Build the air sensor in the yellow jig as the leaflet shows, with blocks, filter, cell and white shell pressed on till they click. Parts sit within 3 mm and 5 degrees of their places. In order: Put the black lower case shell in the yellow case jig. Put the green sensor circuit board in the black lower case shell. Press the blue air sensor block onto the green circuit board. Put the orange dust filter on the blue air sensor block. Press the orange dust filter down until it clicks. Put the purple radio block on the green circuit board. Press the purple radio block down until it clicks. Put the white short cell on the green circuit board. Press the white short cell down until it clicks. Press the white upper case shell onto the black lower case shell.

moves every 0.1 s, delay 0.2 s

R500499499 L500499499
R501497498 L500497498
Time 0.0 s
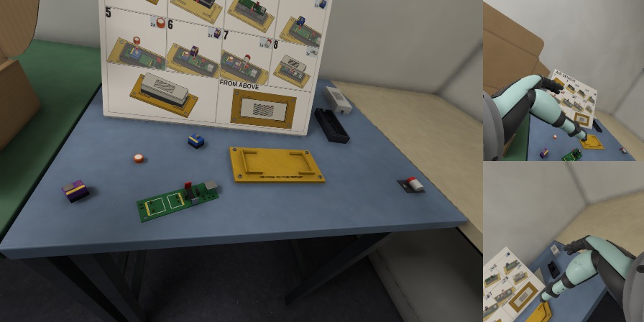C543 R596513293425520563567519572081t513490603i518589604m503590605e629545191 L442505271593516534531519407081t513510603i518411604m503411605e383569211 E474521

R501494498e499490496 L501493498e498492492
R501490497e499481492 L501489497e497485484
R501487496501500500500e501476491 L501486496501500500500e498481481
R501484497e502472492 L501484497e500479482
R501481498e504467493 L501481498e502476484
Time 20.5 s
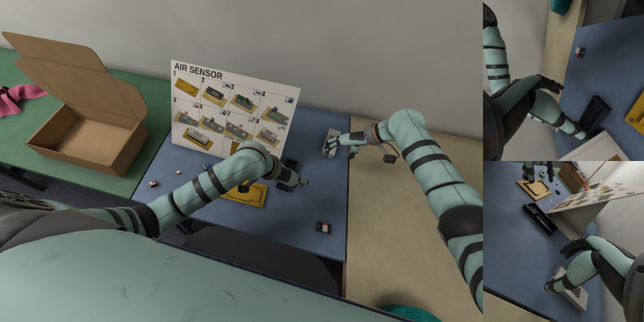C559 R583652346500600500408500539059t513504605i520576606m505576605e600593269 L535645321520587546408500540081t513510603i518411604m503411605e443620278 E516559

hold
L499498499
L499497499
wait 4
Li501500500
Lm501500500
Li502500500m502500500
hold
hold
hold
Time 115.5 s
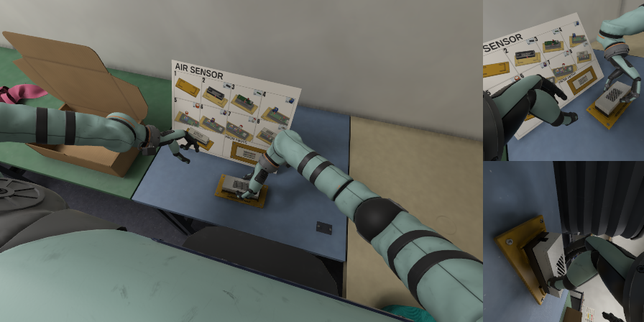C559 R501659319439577518473501404039t512510605i520562605m505561605e568602276 L463633334543586474448500415019t513482605i513439605m505463562e381552297 E516559

R500501499
R501502499
R501505499
R500507499
R500508499
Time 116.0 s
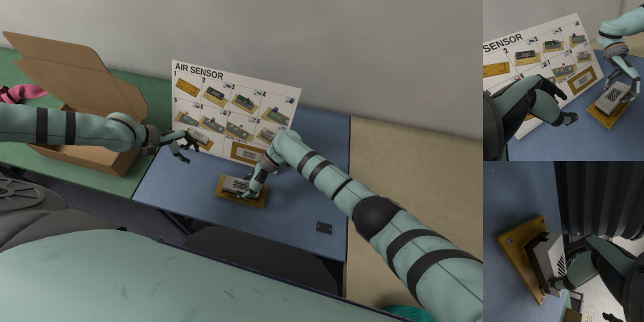C559 R501660320439577517473501404039t512510605i519562605m505562605e567602276 L463633334543586474448500415019t513482605i513439605m505463562e381552297 E516559

R500508499
R500508499
R500508499500500499500
hold
R500506499
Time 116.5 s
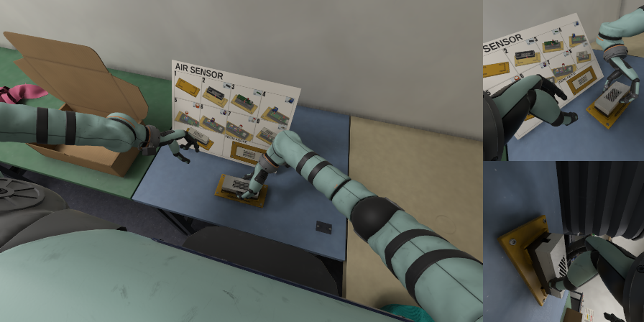C559 R501661320439577518473501404039t510509604i519561605m505561605e566602277 L463633334543586474448500415019t513482605i513439605m505463562e381552298 E516559

R500501499
R500496499
R500496499
hold
hold
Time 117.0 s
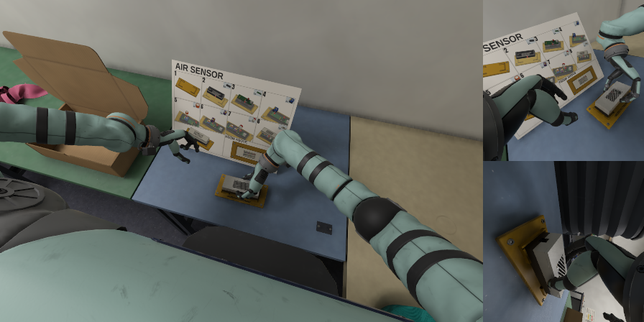C559 R501660319439578518473501404039t511509605i519561605m505561605e568602276 L464633334543586474448500415019t513482605i513439605m505463562e382552297 E516559

Rt502526495i499487497m500487496
Rt500509499i500496499m500495499
Rt500499500i500501500m500501500
Rt500499500i500501500
Rt500499500i500502500m500502500
Rt500499500i500502500m500502500
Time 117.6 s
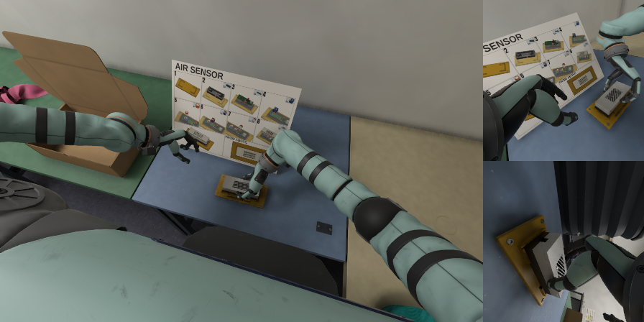C559 R501660319439577518473501404042t512508604i520562605m506562605e568602276 L463633334543586474448500415019t513482605i513439605m505463562e381552297 E516559

Rt500496500i500506500m500507500
Rt501494500i500510500m500510500
Rt501497500
Rt501500500
R501498499t500502500
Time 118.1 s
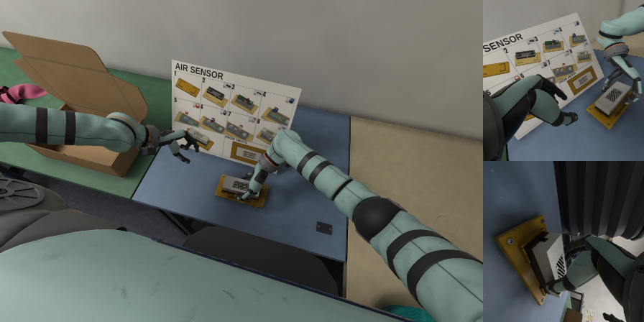C559 R501659319439577518473501404056t512502605i520571605m506571605e568602276 L463633334543586474448500415019t513482605i513439605m505463562e382552297 E516559

R501494499
R502488498
R506480497
R513473495
R526468492
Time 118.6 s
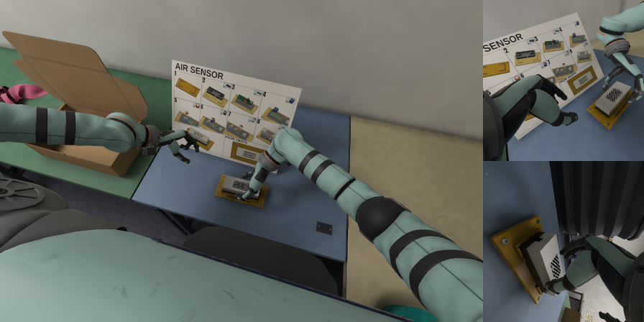C559 R502656319439578518473501404058t513504605i520574605m506574605e569602276 L464633334543586474448500415019t513482605i513439605m505463562e382552297 E516559

R535468489500500501500
R534472489
R528478491
R519485494
R511491496
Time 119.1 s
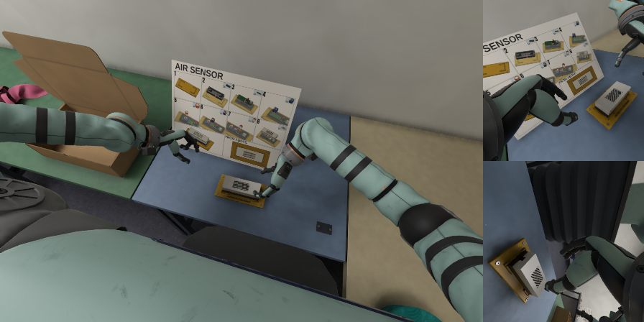C559 R516641315439577519472501404058t513504605i520574605m506574605e587599272 L463633334543586474448500415019t513482605i513439605m505463562e381552297 E516559

R505495498
hold
hold
hold
hold
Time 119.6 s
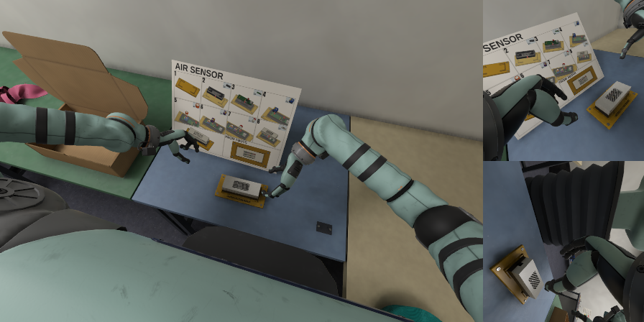C559 R520637314439577518473501404058t513504605i520574605m506574605e593597270 L463633334543586474448500415019t513482605i513439605m505463562e381552297 E516559

hold
hold
hold
hold
hold
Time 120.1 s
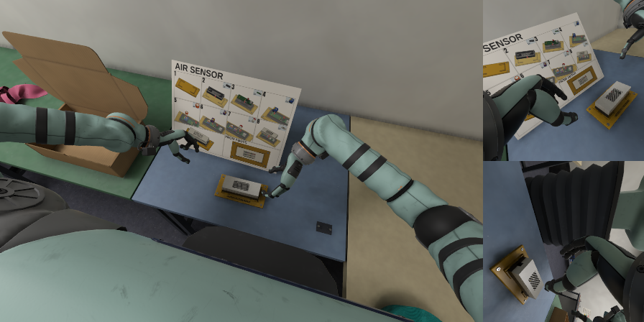C559 R520637314439577518473501404058t513504605i520574605m506574605e593597271 L463633334543586474448500415019t513482605i513439605m505463562e381552297 E516559

hold
hold
hold
hold
hold
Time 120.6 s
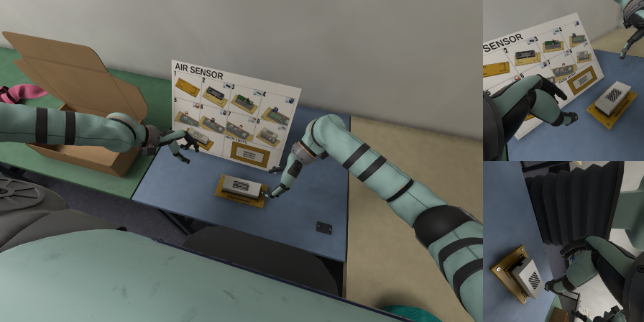C559 R520637314439577518473501404058t513504605i520574605m506574605e593597270 L463633334543586474448500415019t513482605i513439605m505463562e381552297 E516559

done
